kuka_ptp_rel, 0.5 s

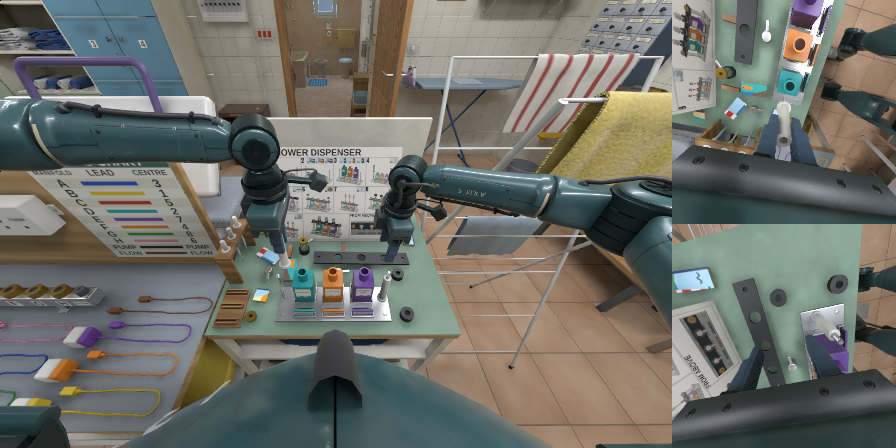R joints 83 34 -93 93 -94 81 -32, 483 -130 131, -1 4 -100, -100 -2 0, 58. L joints 107 34 -105 110 101 -80 -17, 414 112 225, 0 0 -100, -100 0 0, 17. Torso joints 452. Base. Head 0 44. Camera 112 0 565, 72 0 -69, 0 -100 0

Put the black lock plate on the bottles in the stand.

R: PTP_REL {A1 -4.52, A2 -12.35, A3 -0.17, A4 -20.70, A5 -0.46, A6 -4.44, A7 -8.22}
L: PTP_REL {A1 -0.02, A2 0.76, A3 -0.10, A4 0.62, A5 -0.26, A6 0.02, A7 -0.10}
L: GRIP(11.2)
